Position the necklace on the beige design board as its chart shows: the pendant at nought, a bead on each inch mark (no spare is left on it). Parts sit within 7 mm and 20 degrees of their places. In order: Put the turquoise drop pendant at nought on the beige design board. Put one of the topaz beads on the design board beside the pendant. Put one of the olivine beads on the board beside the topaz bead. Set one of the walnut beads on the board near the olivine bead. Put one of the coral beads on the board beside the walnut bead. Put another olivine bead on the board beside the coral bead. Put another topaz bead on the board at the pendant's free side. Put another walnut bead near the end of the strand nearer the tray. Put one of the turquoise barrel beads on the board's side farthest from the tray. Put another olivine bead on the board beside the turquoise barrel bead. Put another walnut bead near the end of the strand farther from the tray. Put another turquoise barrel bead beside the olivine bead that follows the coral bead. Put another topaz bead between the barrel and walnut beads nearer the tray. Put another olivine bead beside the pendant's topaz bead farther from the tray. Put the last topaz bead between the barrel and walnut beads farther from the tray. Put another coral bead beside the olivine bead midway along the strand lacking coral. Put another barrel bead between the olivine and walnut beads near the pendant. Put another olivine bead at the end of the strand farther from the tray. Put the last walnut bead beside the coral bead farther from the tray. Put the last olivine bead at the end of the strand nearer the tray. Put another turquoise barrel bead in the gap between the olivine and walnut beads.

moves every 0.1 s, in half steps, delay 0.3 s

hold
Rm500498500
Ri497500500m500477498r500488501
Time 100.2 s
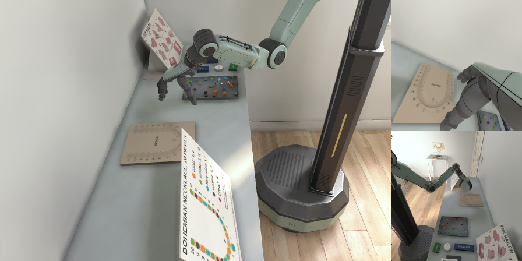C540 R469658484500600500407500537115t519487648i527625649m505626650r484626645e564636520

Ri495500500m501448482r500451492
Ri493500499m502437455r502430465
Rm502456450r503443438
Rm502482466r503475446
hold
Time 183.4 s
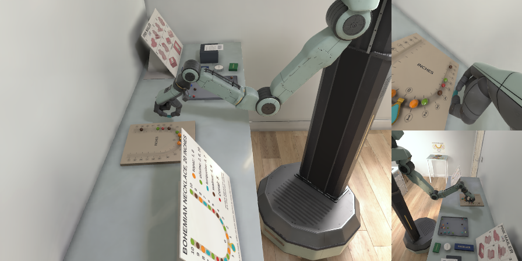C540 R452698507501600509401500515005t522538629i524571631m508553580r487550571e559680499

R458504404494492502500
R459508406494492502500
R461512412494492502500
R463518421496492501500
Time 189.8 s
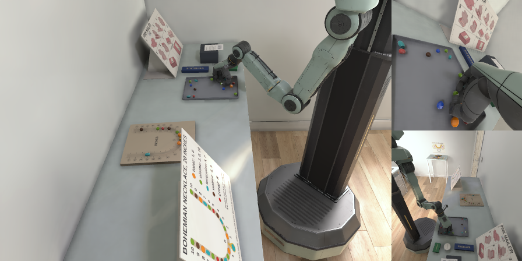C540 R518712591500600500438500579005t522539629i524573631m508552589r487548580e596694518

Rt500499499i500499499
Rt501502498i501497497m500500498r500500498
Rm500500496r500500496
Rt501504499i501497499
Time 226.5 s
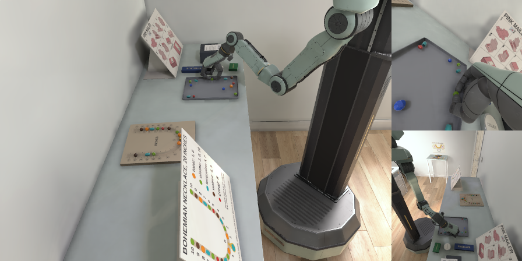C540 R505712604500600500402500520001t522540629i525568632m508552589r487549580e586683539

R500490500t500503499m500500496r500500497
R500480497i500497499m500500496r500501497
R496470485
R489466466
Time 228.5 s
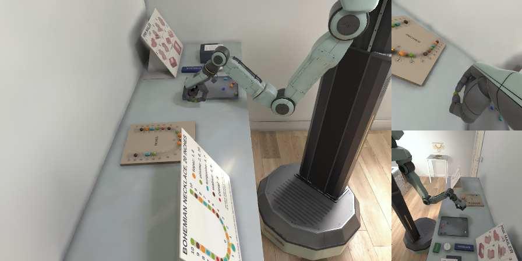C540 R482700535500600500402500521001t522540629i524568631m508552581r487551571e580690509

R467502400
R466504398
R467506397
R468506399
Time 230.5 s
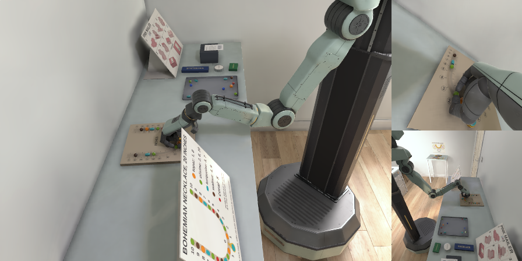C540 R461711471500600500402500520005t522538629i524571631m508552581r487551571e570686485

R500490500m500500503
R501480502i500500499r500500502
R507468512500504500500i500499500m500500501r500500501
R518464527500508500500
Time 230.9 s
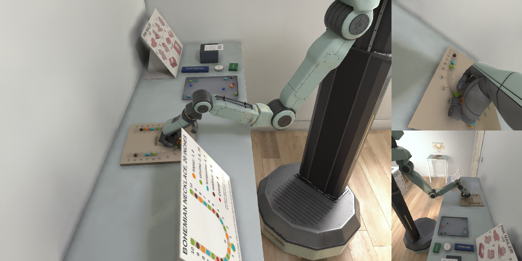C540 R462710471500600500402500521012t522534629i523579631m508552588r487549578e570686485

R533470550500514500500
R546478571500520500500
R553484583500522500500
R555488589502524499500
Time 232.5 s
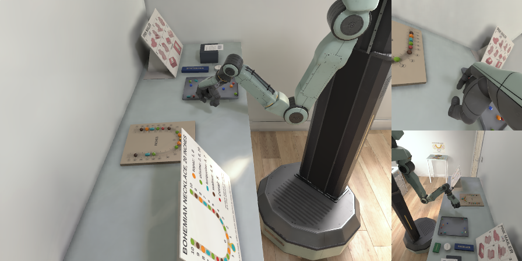C540 R500699532499600499429500570011t522535629i523578631m508552589r487548579e592695501

R559504591502524496500
R556504591502526496500
R555506589502526499500
R555506589503524500500
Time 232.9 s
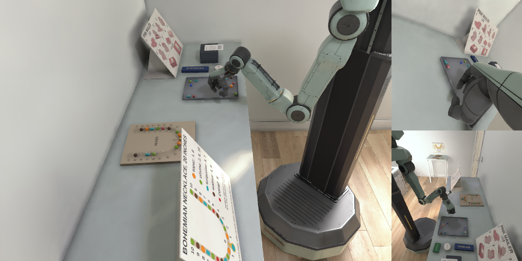C540 R513699552499600499443500582011t522535629i523578631m508552589r487548579e597696505

R549506578502520499500
R541504564502518499500
R529504548502514499500
R519504531502508499500
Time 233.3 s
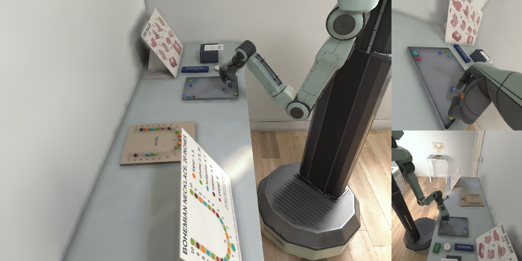C540 R526700572500600499459500591011t522535629i523578631m508552589r487548579e599696509

R508502514
R502500503
hold
hold
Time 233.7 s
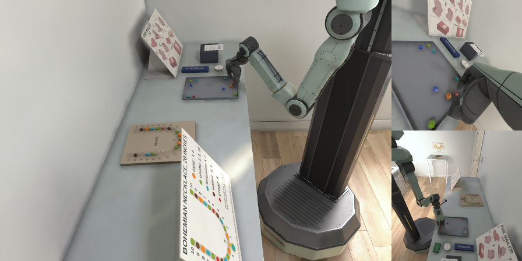C540 R533701583500600499468501595011t522535629i523578631m508552589r487548579e599696512

hold
R492518496
R485536494
R489540496
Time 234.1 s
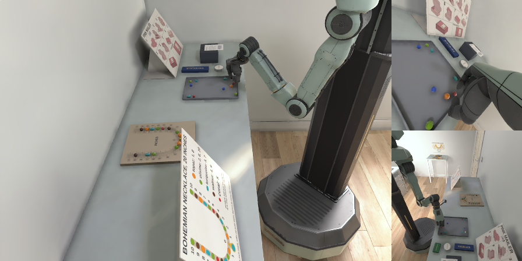C540 R533701583500600500469500595011t522535629i523578631m508552589r487548579e599696512

R496536498501502502500t500501500i500498500
R500528500t500504500i500495500
R500516500i500495500
R500506500t500503500i501495500
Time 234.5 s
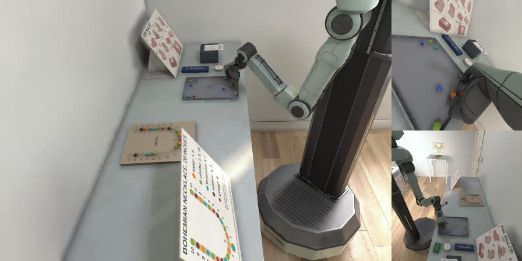C540 R531708582500600500469500595011t522535629i523578631m508552589r487548579e601696510

Rt500502500i501495500
R500500500t500502500i501495500
Rt500502500i500495500
Rt500499499i500498499
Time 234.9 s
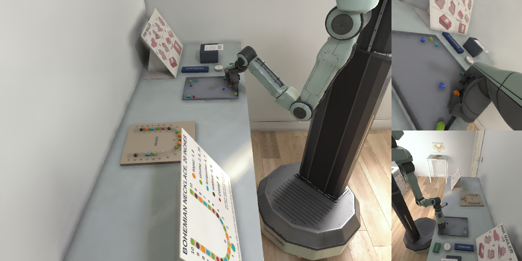C540 R531712582500600500469500595004t522539629i524572631m508552589r487548579e603697508

Rt500501498i500498498m500500497r500500497
Rm500500496r500500496
Rt501504499i501497499m500500496
R500498500m500500496r500500497
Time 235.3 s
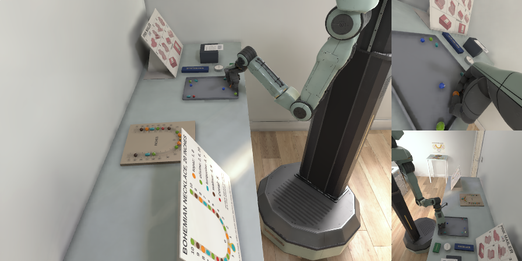C540 R531712582500600500469500595003t522538628i524569631m508552588r487548579e603697508

R500490500t500504499m500500496r500500497
R499478498r500501497
R492466493i500496498m500501497
R484458482500498500500r500501498
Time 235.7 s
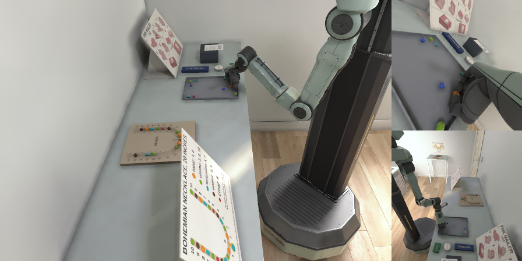C540 R531711582500600500469500595003t523539629i525569631m508552583r487549574e603697508

R466460458
R449468439498498501500
R437480427498496501500
R432486423498496501500
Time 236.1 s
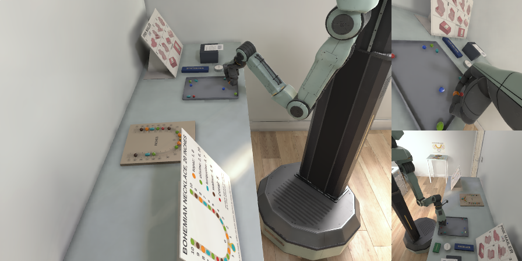C540 R528704579499600501469499595003t522539629i524569631m508553580r487550571e600696510

R431490422497496502500
R433494421498496504500
R433496421498496504500
R431496419
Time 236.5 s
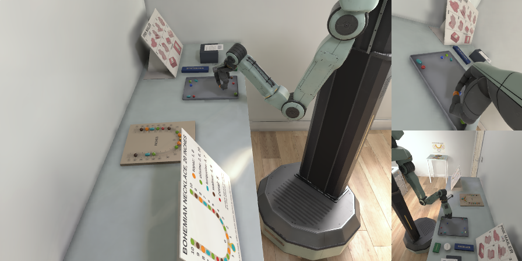C540 R514699563498600500466499594003t522539629i524569631m508553580r487550571e592695508

R430496420497496502500
R433498421498496504500
R433500421498496504500
R433498421498496504500
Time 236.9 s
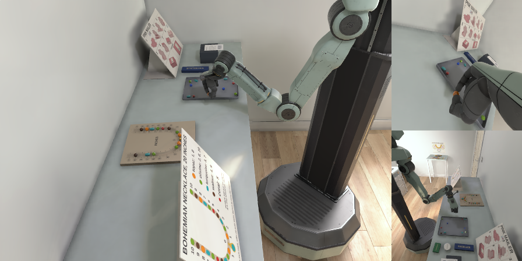C540 R498698545496600499464499593003t522539629i524569631m508553580r487550571e584692504

R433498421498496504500
R431500422498496504500
R431500422497496502500
R433500421497496502500
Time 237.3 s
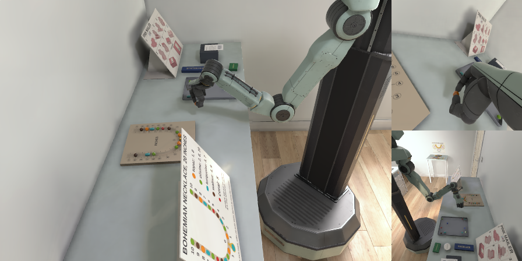C540 R483698527494600498462499592003t522539629i524569631m508553580r487550571e575689499

R431500419498496504500
R431500419498496504500
R433500421498496504500
R433500421498496504500
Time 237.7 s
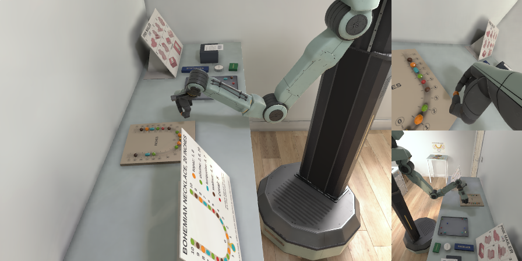C540 R467698509493600497459500591003t522539629i524569631m508553580r487550571e564683492

R433500421498496504500
R432500423498496504500
R433504425498496504500
R436506425498496504500
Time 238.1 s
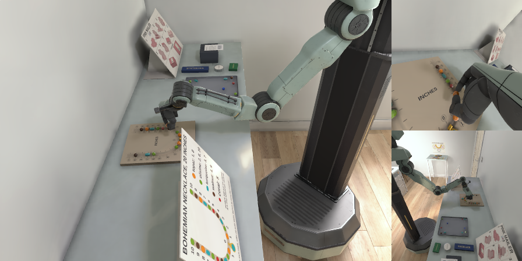C540 R451698491491600496457500590003t522539629i524569631m508553580r487550571e554674484

R442508433498498504500
R449512443498498504500
R457518450498498504500
R467530463498498504500
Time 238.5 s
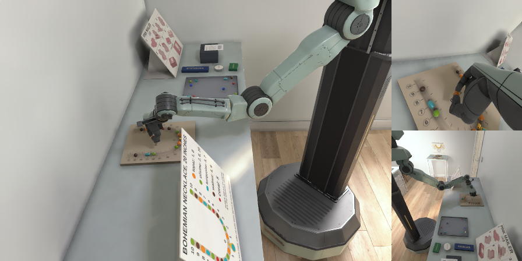C540 R435700472490599495455500589003t522539629i524569631m508553580r487550571e540658473

R476536475
R487534490
R497526500t500502499i500498499
R500518503t500501500i500499500
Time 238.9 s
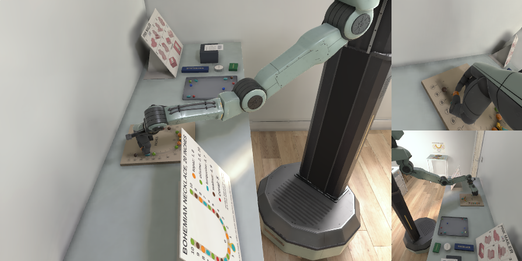C540 R428705464489599494454500589003t522539629i524569631m508553580r487550571e535649469

R498508501t500499500i500501500
hold
R501502502t500498500i500502500
Rt500498500
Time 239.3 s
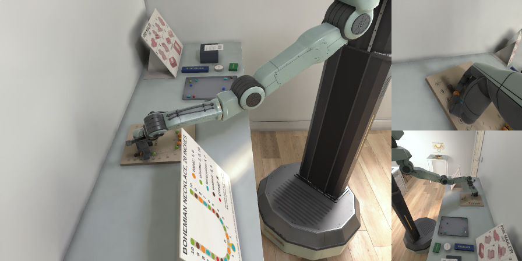C540 R427710463488599494454500589003t522539629i524569631m508553580r487550571e533645468

Rt500495500i499504500
Rt500495500i499508499m500499504r500499504
Rt500497500i499506499m500499506r500499506
Rt500501500m500500507r500499506
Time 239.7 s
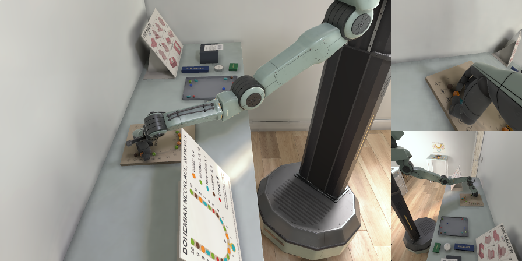C540 R427711463488599494454500589006t522537629i524571631m508553580r487550571e534645468

R500496500t500503500i500499500m500500506r500500505
R500486500t500501500
R502474503i500499500
R510462510
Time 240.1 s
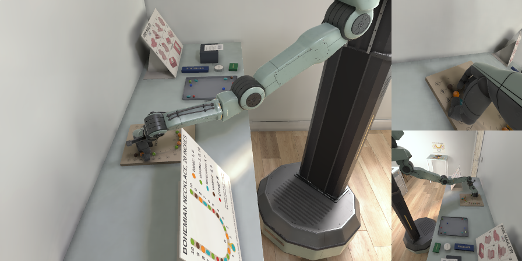C540 R427710463488599494454500589012t522534629i523578630m508553587r487548577e534645468

R520460523500502500500t501503499i501497499m500500498r500500498
R533470537502504499500t500502500i500499500m499500500r500499500
R542480549502504499500t500502500i500498500
R549486558500506497500t500500501i500501501r500500501
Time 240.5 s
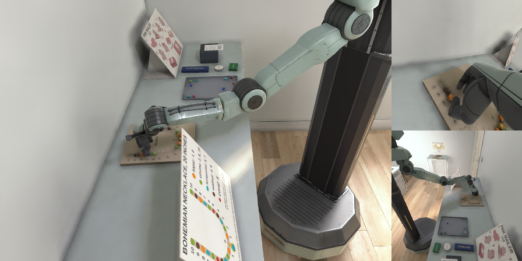C540 R429704465488599494454500589011t522535629i523577630m508552589r487549579e535649469

R559490571502508496500i500501500m500500501
R565492576502508496500
R569496581502508496500
R570498583502508496500
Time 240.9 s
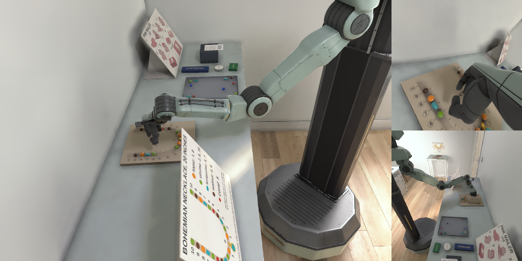C540 R439699476488599495457500590008t522537629i524575631m507552589r487548579e542661474

R570500583502508496500
R569500581502508496500
R569500581502508496500
R569500581501510494500
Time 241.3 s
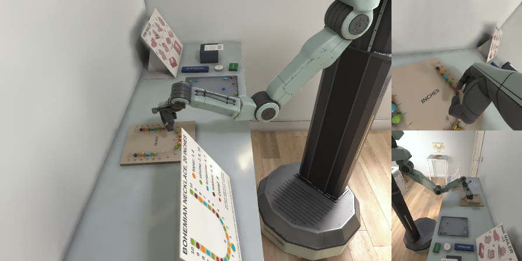C540 R454698494489599496463500593008t522537629i524576630m508552590r487548579e553673483

R570502583501510494500
R570502583502508496500
R569500581502508496500
R569500581502510496500
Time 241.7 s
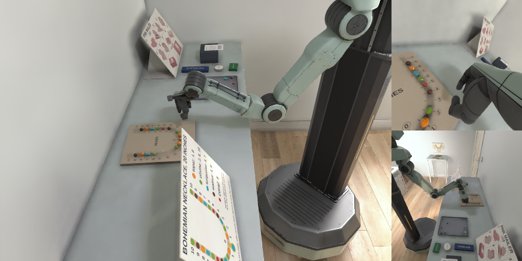C540 R470698512491600497469500595008t522537629i524576630m508552590r487548579e562682490

R570500583502510496500
R570502583502508496500
R569502581502508496500
R569502581502508496500
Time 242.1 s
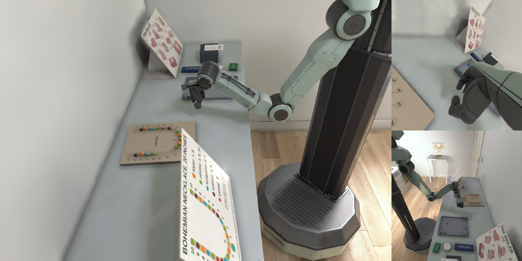C540 R487698532493600498476500597008t522537629i524576630m508552590r487548579e574689499

R569502581502508496500
R569504581502508496500
R569506581502510496500
R567504579502510496500
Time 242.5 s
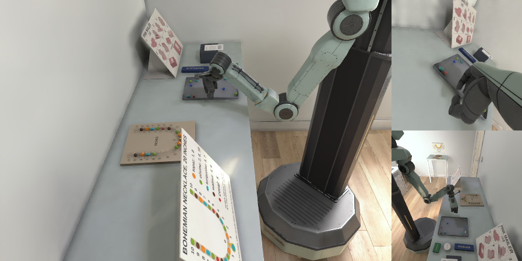C540 R501698548495600499480500598008t522537629i524576630m508552590r487548579e581691503

R567506579502508496500
R567506579502508496500
R570506580502508496500
R564508575500508497500
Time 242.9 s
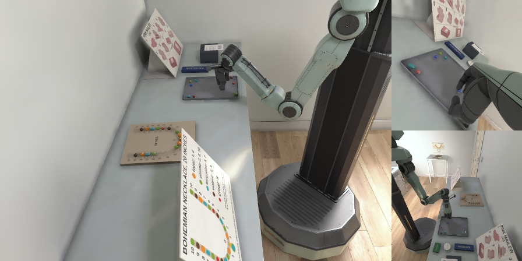C540 R517699566497600499487500599008t522537629i524576630m508552590r487548579e588693508

R554506565502508499500
R542504549503506498500
R530504533
R516502518502502499500
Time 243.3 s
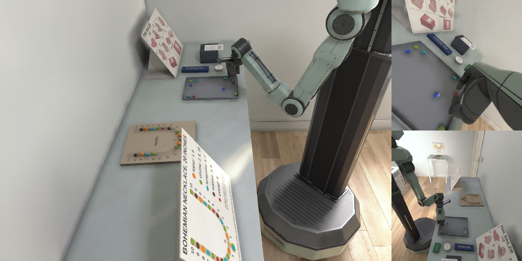C540 R531701583499600499493501600008t522537629i524576630m508552590r487548580e594694513

hold
hold
hold
R500500500
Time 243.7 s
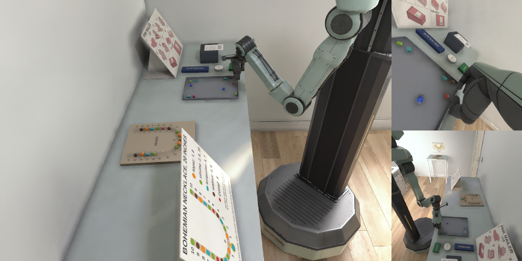C540 R537702590500600500495500600008t522537629i524576630m508552590r487548580e596695515

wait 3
R492518499
R484536499
R487540500
R496538501t500501499i500499500
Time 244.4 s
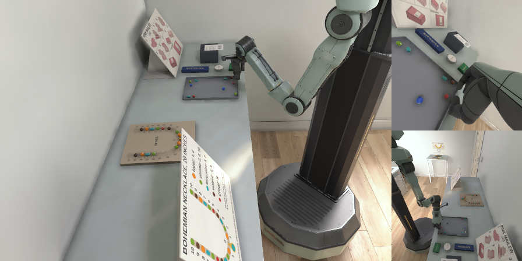C540 R537702590500600500495500600008t522537629i524576630m508552590r487548580e596695515

R500528500t500505499i500495500
R500516500
Rt500503500i500495500
Ri501495500
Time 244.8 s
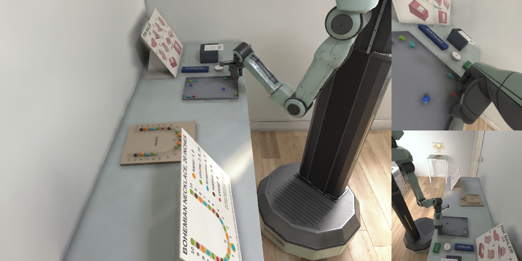C540 R535710590500600500495500600008t522537629i524576630m508552590r487548580e598695512

Rt500501500i501495500
Rt500503500i500498500
Rt500501499i500499499m500500499
Ri500498498m500500496r500500497
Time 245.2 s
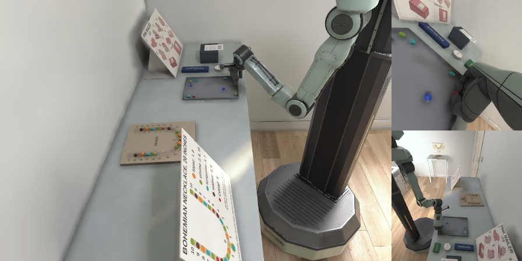C540 R535712590500600500495500600001t522541628i524570631m508552590r487548580e599696512

Rr500500496
Rt500503499i500497499m500500496
Rm500500496r500500497
R502490499m500500496r500500497
